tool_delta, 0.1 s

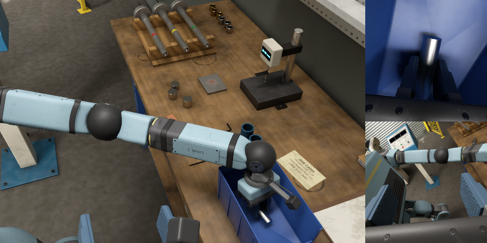R -76 402 215, -35 13 93, 90 31 30, 94. L 189 785 473, 10 98 -18, -87 0 -50, 25. Camera 816, -1 70 71, 100 1 0

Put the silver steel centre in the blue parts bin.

R500499500 L499500504500500500475
